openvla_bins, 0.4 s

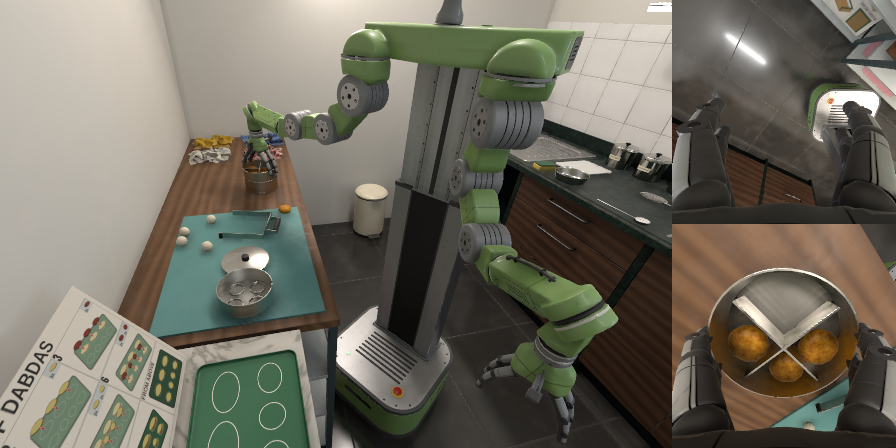R -352 -258 1503, -3 84 55, 84 32 -44, 126, tips 19 -83 142, 18 82 142, -18 82 142, -18 -83 142. L 364 347 636, -3 84 54, -73 -39 56, 126, tips 18 74 147, 18 -74 147, -18 -74 147, -18 74 147. Base. Camera 708, 3 -84 -54

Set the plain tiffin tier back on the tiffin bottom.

129 130 130 123 127 130 255 128 128 128 128 128 128 128 128 128 128 128 128 128 128 128 128 128 128 255 128 128 128 128 128 128 128 128 128 128 128 128 128 128 128
